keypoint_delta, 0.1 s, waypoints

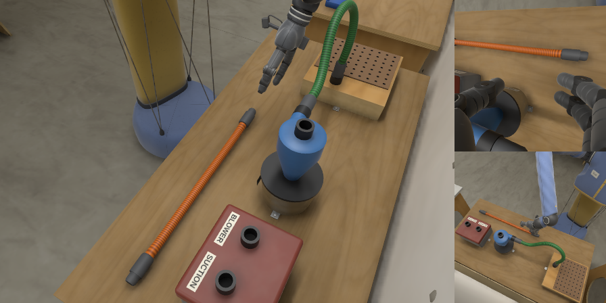R 123 644 762, -34 91 -24, 38 36 85, 76, tips 0 -50 176, 15 48 178, -15 48 178. Base. Camera 904, 1 79 62, 100 -1 0

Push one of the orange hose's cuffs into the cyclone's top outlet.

R488514481483516550513495530t500500500i500500500m500501500 B500500500
